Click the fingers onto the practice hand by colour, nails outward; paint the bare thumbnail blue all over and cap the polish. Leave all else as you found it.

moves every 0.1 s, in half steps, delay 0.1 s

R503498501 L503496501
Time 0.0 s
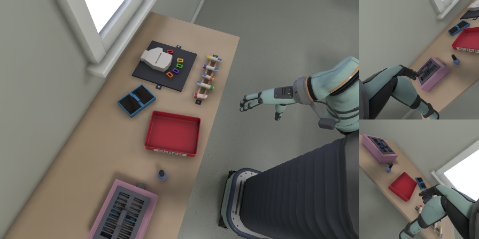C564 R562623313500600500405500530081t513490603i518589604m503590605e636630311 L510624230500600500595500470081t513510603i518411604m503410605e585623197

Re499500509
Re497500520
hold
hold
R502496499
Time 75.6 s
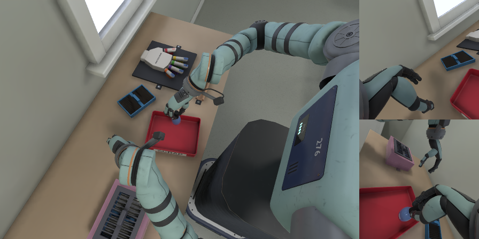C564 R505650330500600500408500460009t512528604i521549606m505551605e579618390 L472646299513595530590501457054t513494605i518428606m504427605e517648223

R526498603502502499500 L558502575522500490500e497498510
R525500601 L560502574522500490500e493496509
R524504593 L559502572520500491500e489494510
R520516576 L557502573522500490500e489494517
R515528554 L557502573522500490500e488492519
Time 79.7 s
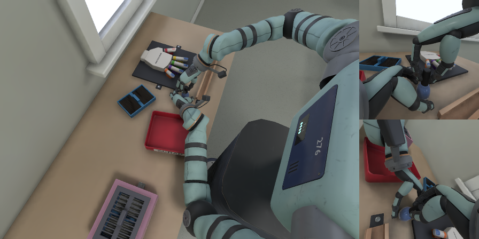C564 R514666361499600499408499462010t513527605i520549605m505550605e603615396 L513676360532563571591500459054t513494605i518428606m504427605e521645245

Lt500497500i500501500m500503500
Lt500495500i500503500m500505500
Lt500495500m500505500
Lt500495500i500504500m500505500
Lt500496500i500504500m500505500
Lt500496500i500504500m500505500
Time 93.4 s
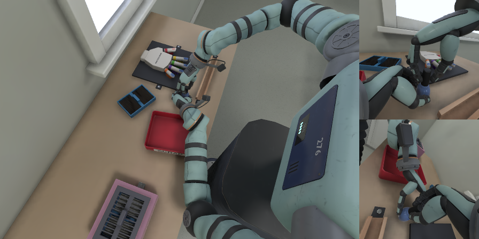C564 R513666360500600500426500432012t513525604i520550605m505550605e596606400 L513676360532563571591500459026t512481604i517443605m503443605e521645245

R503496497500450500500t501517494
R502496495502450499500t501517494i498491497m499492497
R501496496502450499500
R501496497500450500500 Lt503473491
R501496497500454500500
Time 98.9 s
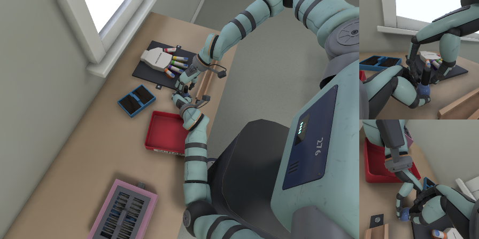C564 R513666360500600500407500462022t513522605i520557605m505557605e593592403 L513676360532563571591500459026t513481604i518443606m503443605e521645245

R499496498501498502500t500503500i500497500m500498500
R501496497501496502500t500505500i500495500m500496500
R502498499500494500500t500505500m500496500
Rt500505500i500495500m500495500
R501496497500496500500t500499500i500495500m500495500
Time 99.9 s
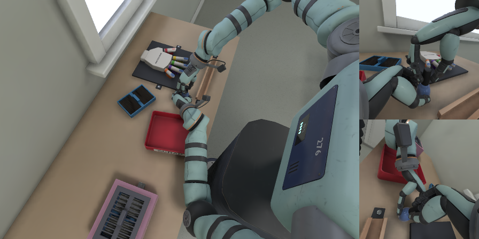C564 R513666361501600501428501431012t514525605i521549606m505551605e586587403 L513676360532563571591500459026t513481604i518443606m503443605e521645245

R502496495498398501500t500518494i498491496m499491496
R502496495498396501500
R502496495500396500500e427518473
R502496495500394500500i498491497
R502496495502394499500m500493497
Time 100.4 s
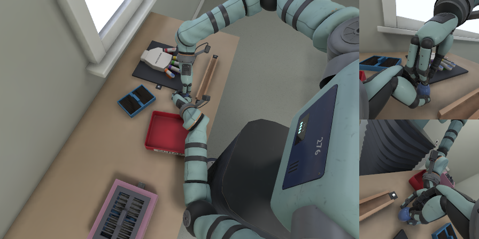C564 R514666360499600500515500401009t514527604i520549605m504549605e570593397 L513676360532563571591500459026t512481604i518443606m503443605e521645245

R501496497502396499500
R501496497502396499500
R504496499504394499500e437494460
R504496499504394499500
R502496499502396499500
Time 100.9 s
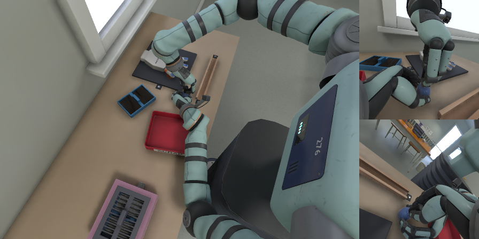C564 R514665361499600499591500459009t514527604i520549605m505549605e553593387 L513676360532563571591500459026t512481604i518443606m503443605e521645245

R502496499503396501500
R502496499503394501500t499517494
R501496497504396501500
R501496497504396501500
R499496498502412499500
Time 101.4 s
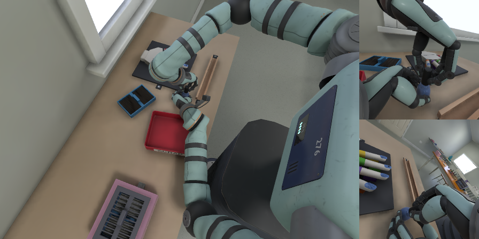C564 R514665361500600500585500553009t514527604i520549605m505549605e550595384 L513676360532563571591500459026t512481604i518444606m503443605e521645245

R499496498500452500500
R502496499501486502500
Rt498517494 Lt503473491i499517494m501510496
Rt497515495i499492497
Rt498509497i499495498m500496498
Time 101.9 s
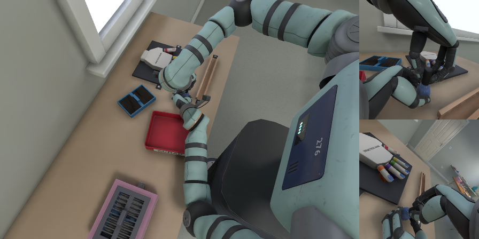C564 R514665361500600500564500577009t514527604i520549605m505549605e552596385 L513676360532563571591500459026t512482604i518444606m504443605e521645245

R501496497502502499500t500502500i500499500m500499500
R501496497500506500500t501499500i500501500m500501500
R501496497500510500500t501499500i500502500m500501500
R502498499500526500500t500499500i500502500m500502500
R502498499500560500500t500498500i499503500m500503500
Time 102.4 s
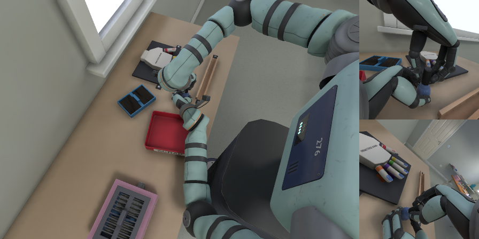C564 R514665361500600500569500572013t514525605i520550605m505551605e551595384 L513676360532563571591500459026t513482604i518444605m504443605e521645245

R501496497500588500500t500496500i499507500m500505500
R501496496500596500500t500496500i500505500
R501498497500598500500t499498500m501503500
R501496497501598502500t499500500
R501496497501598502500
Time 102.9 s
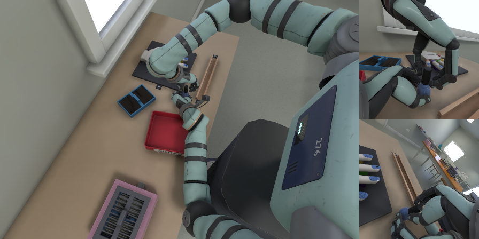C564 R514665360500600500600500495023t513521605i520556606m505556605e551592386 L513676360532563571591500459026t513482604i518444606m504443605e521645245

R501498497498596501500
R501498497498598501500 Lt503472490m500509497
R502496499500598500500
R501496497498596501500
R501498497499598503500
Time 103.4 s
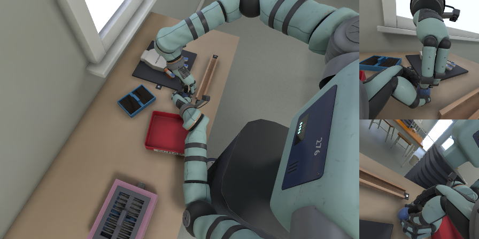C564 R514665360500600501555501416022t513522605i520556606m506556606e565593395 L513676360532563571591500459026t513481604i518443606m504443605e521645245

R501498497501598502500
R501496497498598501500e569488529
R501496497499582503500
R501498497499542503500
hold
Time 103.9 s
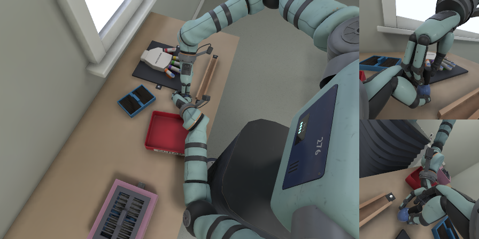C564 R514665360500600500474500403022t513522605i520556606m506556606e580591401 L513676360532563571591500459025t513481604i518443606m504443605e521645245

hold
R501496497t500503500i500497500m500498500
R501496497502496499500t500507500i500494500m500494500
R503496497502494499500
R501498497500494500500t500502500i500494500m500494500
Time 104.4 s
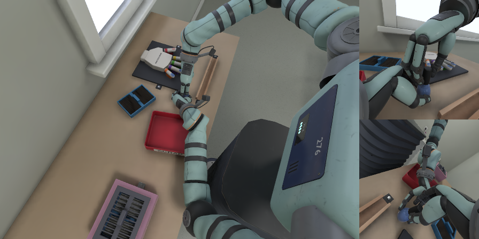C564 R513665360500600500474500403016t513524605i520553606m506553606e580591401 L513676360532563571591500459025t513481604i518443606m504443605e521645245

R501498497500494500500i500494500m500494500
R501498497500488500500i500494499m500499499
R501498497500454500500t500501499i500493499
R501498497500420500500t500510497i499497498m500496498
R501496497502404499500t501517495i498494498m499493498e428508470
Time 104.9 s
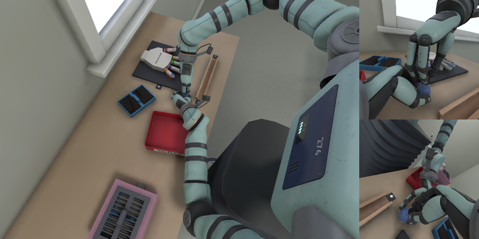C564 R514665360500600500501500400012t513524605i521547606m506550605e573594398 L513676360532563571591500459025t514481604i518443606m504443605e521645245

R501496497503400501500t502522492i497492496m499490496
R501496497502400499500t501521493
R501496497502400499500
R501496497502400499500e440494462
R503496497502400499500
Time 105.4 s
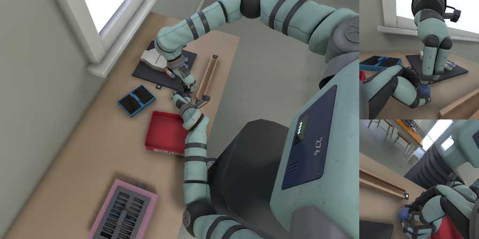C564 R514665360499600500581500442009t513526605i520547605m505548605e556594389 L513676360532563571591500459025t514481604i518443606m504443605e521645245

R502496499502400499500
R502496499502400499500
R501496497502400499500
R501496497502400499500
R502496499503400501500
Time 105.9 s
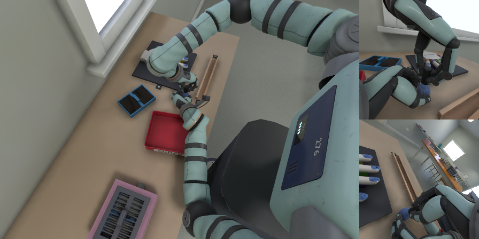C564 R514665361500600500595500533009t513526605i520547605m505548605e550594384 L513676360532563571591500459025t513481604i518443606m504443605e521645245

R501498497501408502500
R501498497500442500500
hold
hold
hold
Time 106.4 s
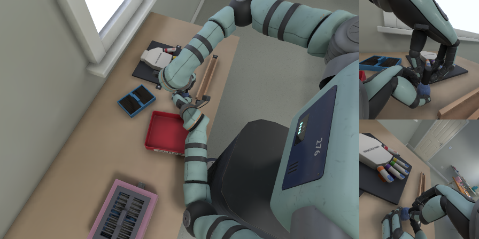C564 R514665361500600500564500577009t513526605i520547605m505548605e552596385 L513676360532563571591500459026t513481604i518443606m504443605e521645245

R501492497
R501490497
R501490497t500519494m500490495
R501488497
hold
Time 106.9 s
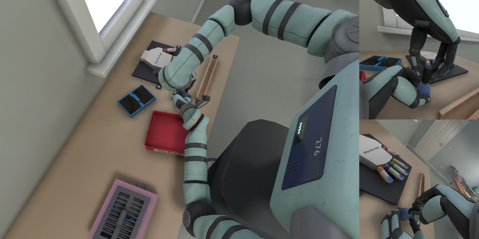C564 R514664361500600500564500577009t513526605i520547605m506549605e552595385 L513676360532563571591500459025t513481604i518443606m504443605e521645245

hold
hold
hold
R501496497500506500500
R501494497500516500500
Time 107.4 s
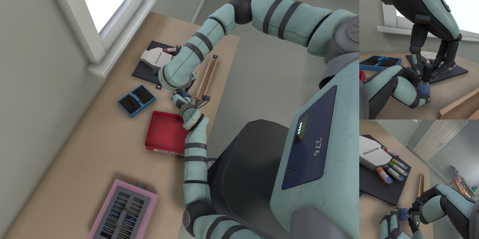C564 R514663361500600500565500576009t512526605i520547605m506549605e551594385 L513676360532563571591500459025t513481604i518443606m504443605e521645245

R501492497500530500500 Lt502471490i499520493m500512496
R501490497500544500500
R501488497500552500500
R501486497500556500500t503519493i499493497m498489494
R502486499500558500500
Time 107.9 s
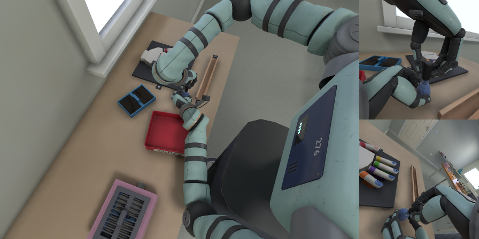C564 R514661360500600500588500547009t511526605i520547605m506549605e549590385 L513676360532563571591500459025t513481604i519444606m503443605e521645245

R502488499500558500500
R501488497500558500500
R501488497500558500500
R501488497500558500500
R501488497500556500500
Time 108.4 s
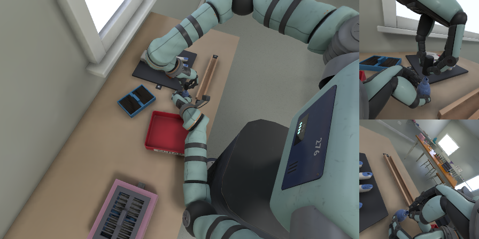C564 R514659360500600500600500492009t513526605i521547605m505549605e551587387 L513676360532563571591500459025t513481604i519444606m503443605e521645245

R501486497500558500500
R501486497498558501500
R501488497498556501500
R503488497500556500500
R501488497500558500500
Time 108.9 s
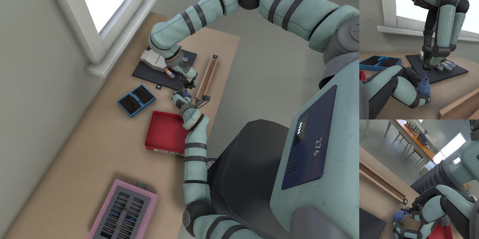C564 R514656360500600500581500441009t513527605i521547605m505549605e558586392 L513676360532563571591500459025t513481604i519444606m503443605e521645245

R501488497500558500500
R501488497500558500500
R499486498498558501500
R501488497498556501500
R501488497501556502500
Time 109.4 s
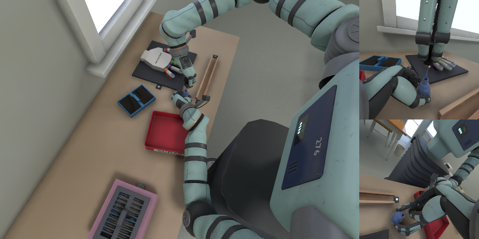C564 R514653360500600500537500407009t513527605i521547605m505549605e569585398 L513676360532563571591500459025t513481604i519444606m503443605e521645245

R501488497500554500500
R501488497498548501500e534486513
R501492497500534500500
R499494498500522500500
hold
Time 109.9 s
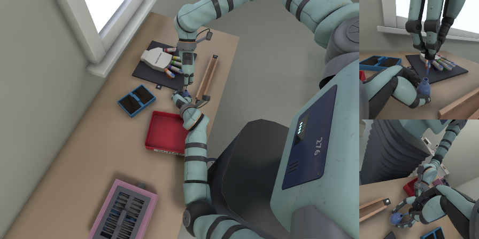C564 R514651360500600500495500400009t513527605i521547605m505549605e578582402 L513676360532563571591500459025t513481604i519444606m503443605e521645245

Rm499488494
hold
hold
R501494504
R498492513500502500500
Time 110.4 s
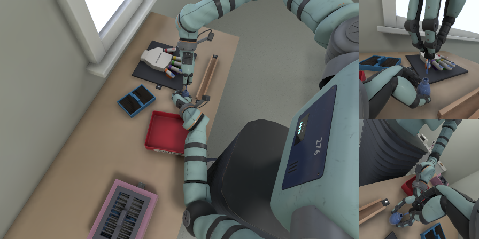C564 R514651360500600500492500400008t513527605i521547605m503548605e578581402 L513676360532563571591500459025t513481604i519444606m503443605e521645245

R493490528500506500500
R491490541500510500500
R489490553501522502500t500518494m501489494
R486492558501534502500
R487496560502542499500
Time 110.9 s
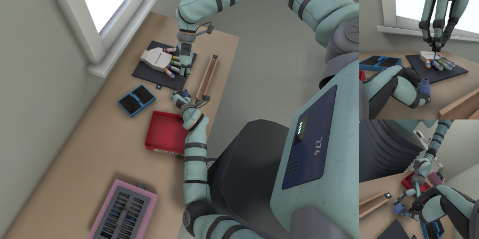C564 R511649372499600500479499402008t513527605i521547605m503548605e582581403 L513676360532563571591500459025t513481604i519444606m503444605e521645245

R486498562502548499500
R486498562500552500500e518490504
R486496564501552502500
R486496562501552502500
R486498562500552500500
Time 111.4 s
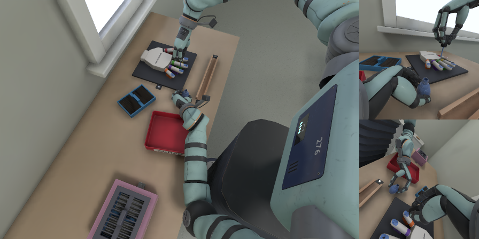C564 R507650390500600500436500423009t513526605i521547605m503548605e587579404 L513676360532563571591500459025t513481604i519444606m503444605e521645245

R486498562502552499500
R486498562503552501500t499518494
R486496562501552502500
R487496560501550502500
R486502558502542499500e484492497
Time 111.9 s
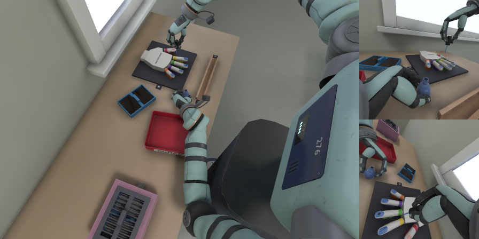C564 R502650408500600499407499463009t512526605i520547605m503548605e589577404 L513676360532563571591500459025t513481604i519444606m503444605e521645245

R487506553502534499500
R488510544502522499500
R492514537503512501500
R495510523
R498504513
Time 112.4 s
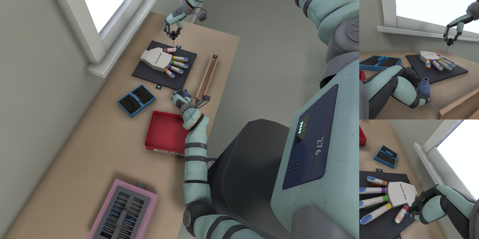C564 R499653422500600500401500486009t512526605i520547605m503548605e584580403 L513676360532563571591500459025t513481604i519444606m503444605e521645245

R499502504500500500500
R501498497
hold
hold
R500504494
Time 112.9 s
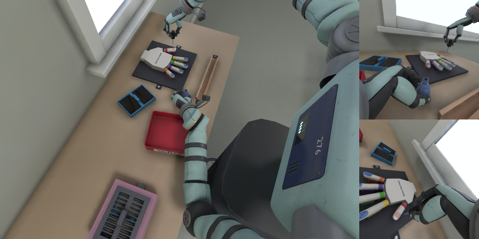C564 R499654423500600500401500486009t512526605i520547605m503548605e584580403 L513676360532563571591500459025t513481604i519444606m503444605e521645245

R499510490
R498512488500498500500
R499512490
R500510494t499518494m501489494
R501506496
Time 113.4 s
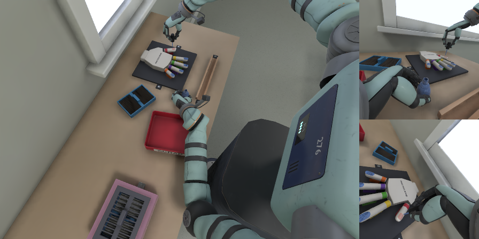C564 R499658421500600500401500485009t512526605i520547605m503548605e583583403 L513676360532563571591500459025t513481604i519444606m503444605e521645245

hold
R501498497
hold
hold
hold
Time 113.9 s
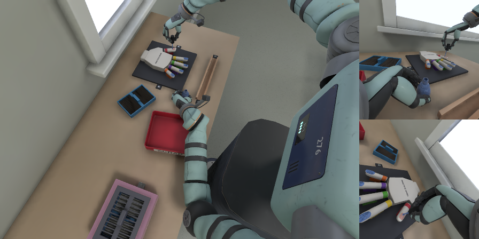C564 R498659421500600500401500485009t511526605i520546605m505549605e583583403 L513676360532563571591500459025t513481604i519444606m503444605e521645245

R501498497
hold
hold
R501496497
R501494497t502519494i498494498
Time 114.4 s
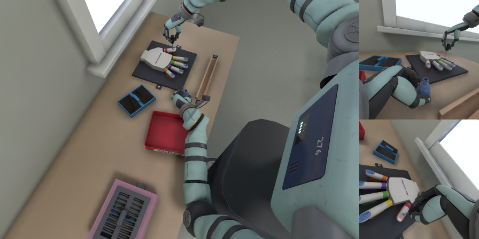C564 R499659421500600500401500485009t510526605i520546605m505549605e583584403 L513676360532563571591500459025t513481604i519444606m503444605e521645245

R496494501
R493494505
R494498502
R497502499
hold
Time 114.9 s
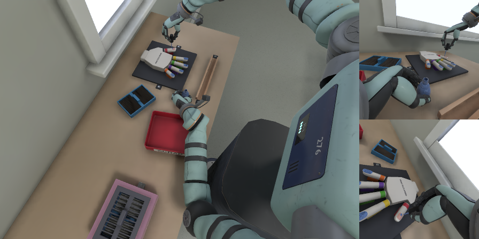C564 R497659422500600500401500485009t511526605i520546605m505549605e581585402 L513676360532563571591500459025t513481604i519444606m503444605e521645245

hold
R506496498t503519494
R513496500
R515494499
R512496498
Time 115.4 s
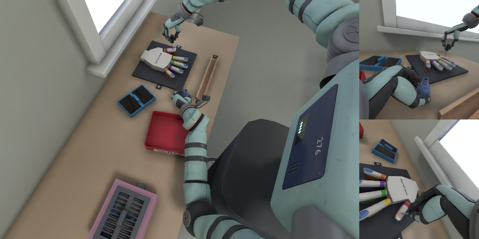C564 R499659423500600500401500485009t511526605i520547605m505549605e583584403 L513676360532563571591500459025t513481604i519444606m503444605e521645245

R512496498
R514498497
R514498497
R512498498
R508498497
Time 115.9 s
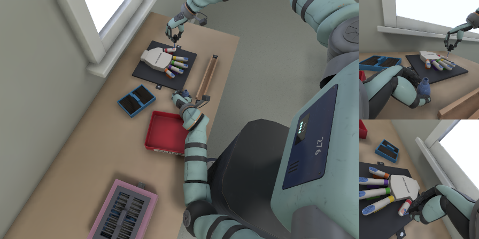C564 R502659423499600500401499485009t511526605i520547605m505549605e586584403 L513676360532563571591500459025t513481604i519444606m503444605e521645245

R505496496
R501490497
R499486496
R490486491
R483492487t503519493
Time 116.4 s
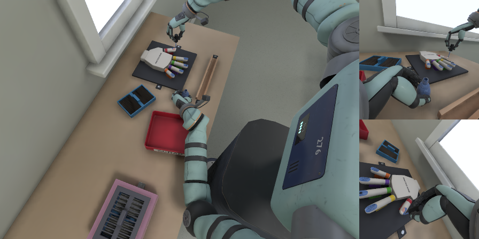C564 R502658423500600500401500485009t511526605i520547605m505549605e586583403 L513676360532563571591500459025t513481604i519444606m503444605e521645245

R480498484e477498495
R480502484
R487504488
R498502494
hold
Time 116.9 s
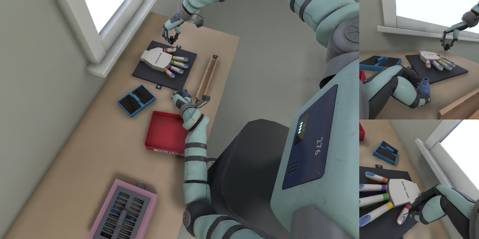C564 R498659420500600500401500485009t512526605i520547605m505548605e582583403 L513676360532563571591500459025t513481604i519444606m503444605e521645245

hold
R506498498
R510496499
R513496500
R515496499
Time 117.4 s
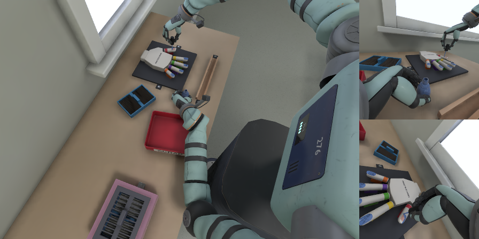C564 R499659420500600500401499485009t513526605i520547605m505548605e583583403 L513676360532563571591500459025t513481604i519444606m503444605e521645245

R515498499
R513498500
R513498502
R513498502
hold
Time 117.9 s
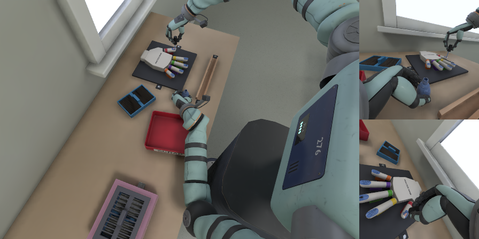C564 R502659421500600500401500485009t513526605i520547605m505548605e586582404 L513676360532563571591500459025t513481604i519444606m503444605e521645245

hold
R501490497
R499484496
R489486498
R480490498
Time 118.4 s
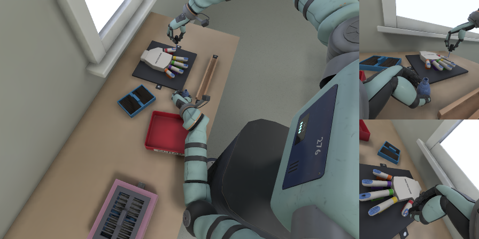C564 R502658421500600500401500485009t513526605i520547605m505548605e586582404 L513676360532563571591500459025t513481604i519444606m503444605e521645245

R476496498
R476502498
R486504496
R497502497
R501500497
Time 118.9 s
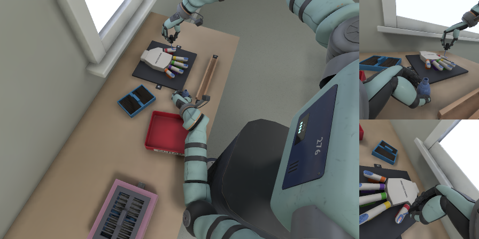C564 R497659421500600500401500485009t513526605i520547605m505548605e581584402 L513676360532563571591500459025t513481604i519444606m503444605e521645245

hold
R508496497
R513496500
R515496499
R516496498
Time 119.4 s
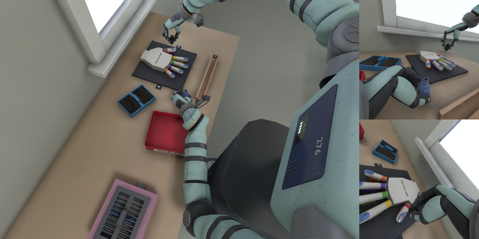C564 R498659421499600500401499485009t513526605i520547605m505549605e583584403 L513676360532563571591500459025t513481604i519444606m503444605e521645245

R517496500
R515498501t500518494
R515498499
R515498499
hold
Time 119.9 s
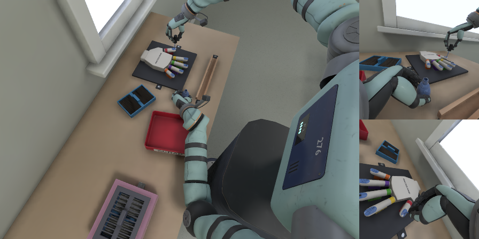C564 R503659422499600500401499485009t513526605i520547605m505548605e587583404 L513676360532563571591500459025t513481604i519444606m503444605e521645245

R503496497
R501492496
R499484496
R492478501
R486476503
